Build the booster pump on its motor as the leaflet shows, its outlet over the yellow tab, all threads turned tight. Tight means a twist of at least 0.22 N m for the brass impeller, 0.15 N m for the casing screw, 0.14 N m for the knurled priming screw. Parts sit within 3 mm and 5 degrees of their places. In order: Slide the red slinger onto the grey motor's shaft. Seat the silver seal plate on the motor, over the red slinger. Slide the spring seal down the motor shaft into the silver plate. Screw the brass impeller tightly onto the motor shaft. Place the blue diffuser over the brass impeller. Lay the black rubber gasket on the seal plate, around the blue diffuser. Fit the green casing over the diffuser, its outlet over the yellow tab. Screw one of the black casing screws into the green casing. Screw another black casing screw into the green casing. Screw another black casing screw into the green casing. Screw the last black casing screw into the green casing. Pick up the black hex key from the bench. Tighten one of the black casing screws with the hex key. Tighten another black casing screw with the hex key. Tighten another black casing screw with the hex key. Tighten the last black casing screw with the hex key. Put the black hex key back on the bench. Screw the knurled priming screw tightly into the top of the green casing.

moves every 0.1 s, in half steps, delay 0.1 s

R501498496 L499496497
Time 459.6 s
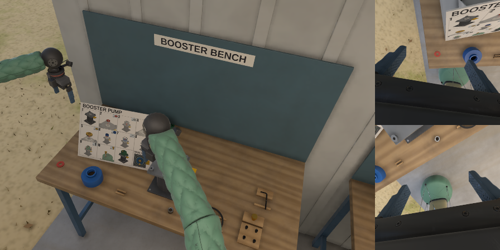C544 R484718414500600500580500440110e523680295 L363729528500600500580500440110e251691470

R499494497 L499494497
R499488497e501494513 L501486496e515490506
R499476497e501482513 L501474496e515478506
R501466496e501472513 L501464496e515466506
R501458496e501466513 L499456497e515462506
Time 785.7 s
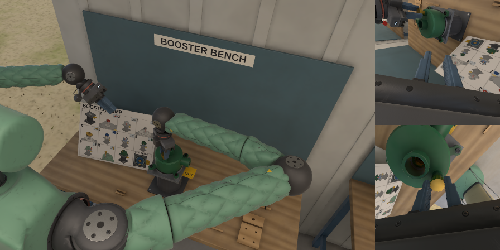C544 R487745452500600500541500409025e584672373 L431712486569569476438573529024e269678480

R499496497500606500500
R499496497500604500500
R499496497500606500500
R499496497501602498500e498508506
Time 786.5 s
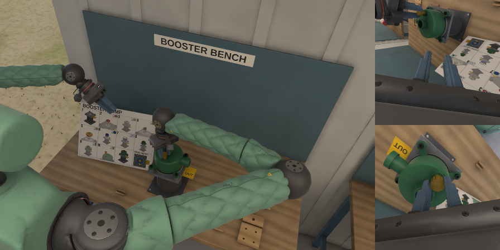C544 R487745452500600500411500455025e585676373 L431712486569569476438573529024e268677479

R499496497498604499500 Le508514506
R499496497498602499500
R499496497500606500500
R501496498501606498500
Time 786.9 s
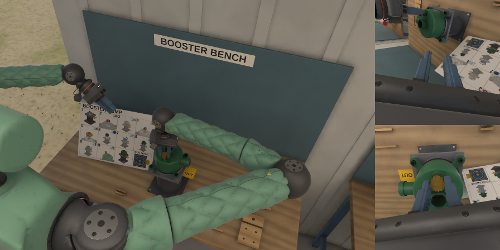C544 R487745452500600499404500527025e585676373 L431712486569569476438573529024e269679479

R501496498501606498500
R501496498500606500500e494510508
R499498497500602500500
R499498497500564500500
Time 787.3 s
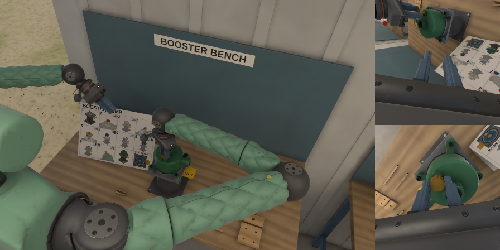C544 R487745452500600500449500586027e585678372 L431712486569569476438573529024e269679479

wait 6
R501498496
hold
hold
R501498496500502500510
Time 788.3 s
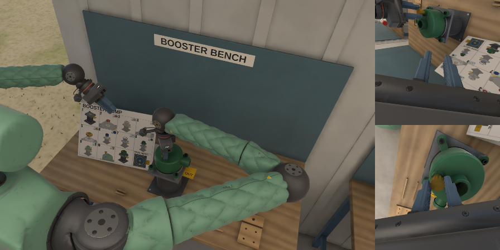C544 R487745452500600500474500597026e585679372 L431712486569569476438573529024e269679479

hold
hold
hold
R499488497
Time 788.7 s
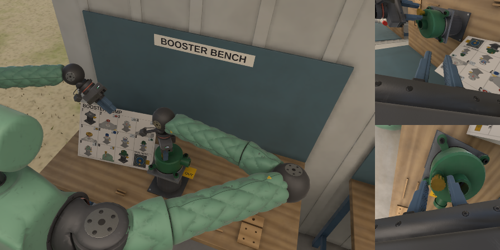C544 R487745452500600500475500597036e585679372 L431712486569569476438573529024e269679479

R500472500
R516456491500500500534
R543446476
R569448463e525474425 Le507506505
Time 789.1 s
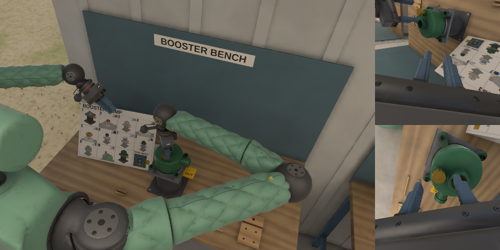C544 R490739451500600500475500597067e585677371 L431713486569569476438573529024e269679480

R588454453e527474404
R597458450
R599460451
R598462453
